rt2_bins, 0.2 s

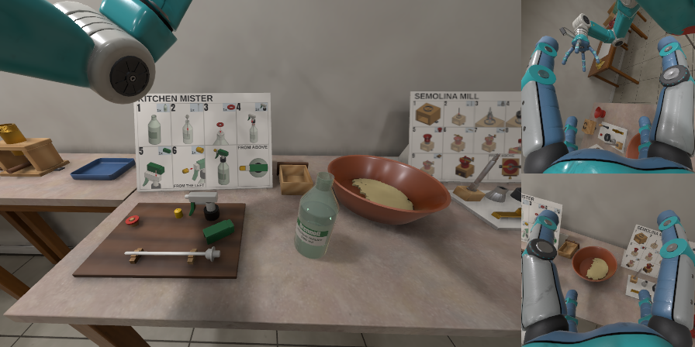R 388 -304 490, 78 58 -25, 38 -75 -54, 126, tips 0 -73 123, 72 0 123, 0 72 123, -72 0 123. L 408 71 512, -43 -89 -18, -88 45 -17, 126, tips 0 73 123, 73 0 123, 0 -73 123, -73 0 123. Base. Head 26 31. Camera 157 39 330, 77 37 -52, 44 -90 0

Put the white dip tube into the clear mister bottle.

0 148 153 96 161 151 132 0 128 128 128 128 128 128 128 128 128 128 128 128 128 128 128 128 128 128 0 128 128 128 128 128 128 128 128 128 128 128 128 128 128 128 128 128
